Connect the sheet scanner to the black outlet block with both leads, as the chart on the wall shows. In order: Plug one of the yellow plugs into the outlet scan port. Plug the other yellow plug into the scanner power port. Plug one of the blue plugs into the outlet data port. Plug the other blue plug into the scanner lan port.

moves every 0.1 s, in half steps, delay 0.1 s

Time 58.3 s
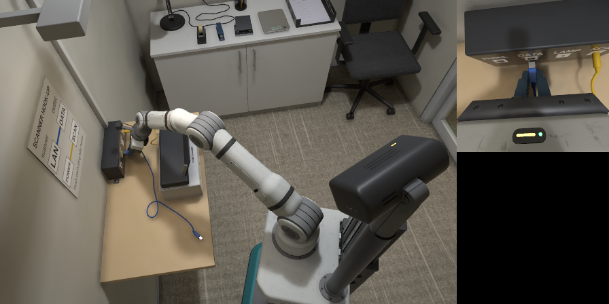C555 R374797459446584492487500599014e471703415

R490500498
R488500498
R486498498
R482498498
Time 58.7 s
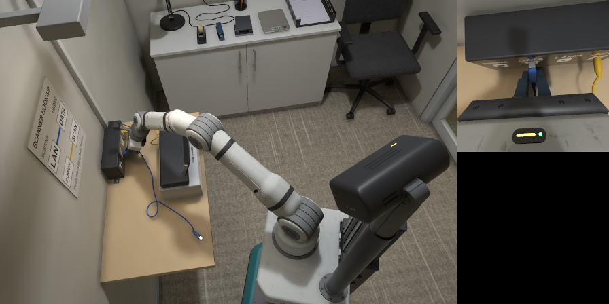C555 R372797459446584492486500599014e470705414

R478498498
R478498498
R478498498
R486498498
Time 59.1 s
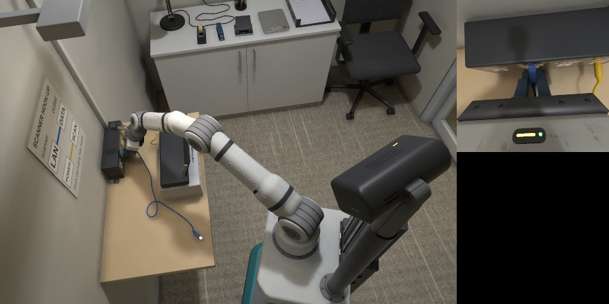C555 R369797458447584492486501599014e469707414

R492498500
R498498500
R500498500
R502498500
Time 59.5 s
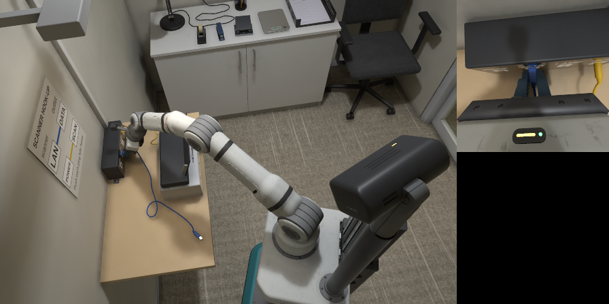C555 R369797458446584492486500599014e469707414

hold
hold
R500498500500500500510
R500498500500500500508
hold
